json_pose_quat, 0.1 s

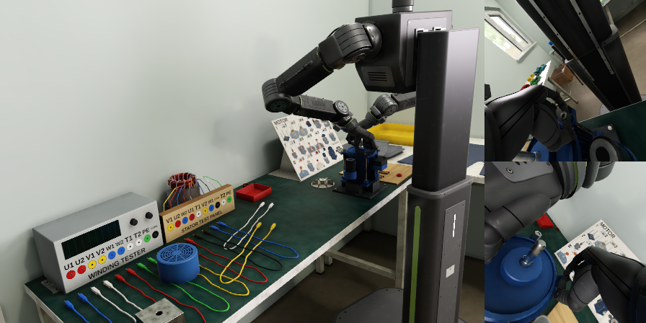R 313 -85 168, 8 7 -99, 79 61 11, 1, tips 17 29 90, 15 50 93, 5 36 54, -8 34 48, -18 33 44. L 196 -15 166, -8 -5 -100, 83 55 -10, 2, tips 14 -28 90, 18 -49 92, 5 -37 54, -8 -33 49, -17 -33 44. Base. Camera -779 1151 627, 81 -50 -29, -55 -83 -8
{"right": {"position": [0.313, -0.085, 0.168], "rotation": [0.021, 0.441, 0.896, 0.049], "gripper": 0.001, "thumb": [0.017, 0.029, 0.090], "index": [0.015, 0.050, 0.093], "middle": [0.005, 0.036, 0.054], "ring": [-0.008, 0.034, 0.048], "little": [-0.018, 0.033, 0.044]}, "left": {"position": [0.196, -0.015, 0.166], "rotation": [0.023, -0.471, -0.881, 0.043], "gripper": 0.002, "thumb": [0.014, -0.028, 0.090], "index": [0.018, -0.049, 0.092], "middle": [0.005, -0.037, 0.054], "ring": [-0.008, -0.033, 0.049], "little": [-0.017, -0.033, 0.044]}, "base": [0.000, 0.000, 0.000]}

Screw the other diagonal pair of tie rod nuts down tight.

{"right": {"position": [0.314, -0.087, 0.168], "rotation": [0.024, 0.455, 0.889, 0.049], "gripper": 0.000, "thumb": [0.017, 0.040, 0.085], "index": [0.018, 0.036, 0.085], "middle": [0.005, 0.037, 0.053], "little": [-0.018, 0.034, 0.043]}, "left": {"position": [0.196, -0.015, 0.168], "rotation": [0.025, -0.493, -0.868, 0.043], "gripper": 0.000, "thumb": [0.016, -0.038, 0.084], "index": [0.018, -0.038, 0.085], "middle": [0.005, -0.038, 0.053], "ring": [-0.009, -0.034, 0.048]}}
